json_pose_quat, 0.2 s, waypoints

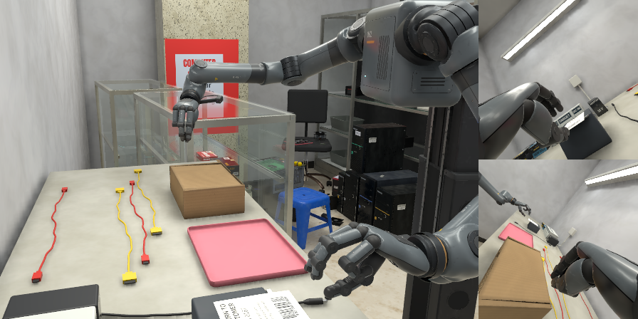R 640 -138 165, 7 42 -90, 17 89 43, 0, tips 16 41 123, 24 52 125, 6 50 124, -13 41 61. L 388 598 108, 81 19 -55, -53 -15 -83, 31, tips 17 -23 123, 26 -70 124, 6 -71 124, -13 -40 67. Base. Camera 528 1137 419, -3 -97 -25, -100 4 0
{"right": {"position": [0.640, -0.138, 0.165], "rotation": [0.017, 0.089, 0.971, 0.219], "gripper": 0.000, "thumb": [0.016, 0.041, 0.123], "index": [0.024, 0.052, 0.125], "middle": [0.006, 0.050, 0.124], "ring": [-0.013, 0.041, 0.061]}, "left": {"position": [0.388, 0.598, 0.108], "rotation": [0.369, -0.696, 0.539, -0.298], "gripper": 0.031, "thumb": [0.017, -0.023, 0.123], "index": [0.026, -0.070, 0.124], "middle": [0.006, -0.071, 0.124], "ring": [-0.013, -0.040, 0.067]}, "base": [0.000, 0.000, 0.000]}

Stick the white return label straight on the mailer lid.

{"right": {"position": [0.640, -0.137, 0.165], "thumb": [0.017, 0.044, 0.122], "index": [0.024, 0.049, 0.124], "middle": [0.006, 0.049, 0.124]}, "left": {"position": [0.403, 0.603, 0.086], "rotation": [0.386, -0.685, 0.532, -0.314], "thumb": [0.017, -0.022, 0.123], "index": [0.025, -0.070, 0.125], "ring": [-0.013, -0.041, 0.066]}}
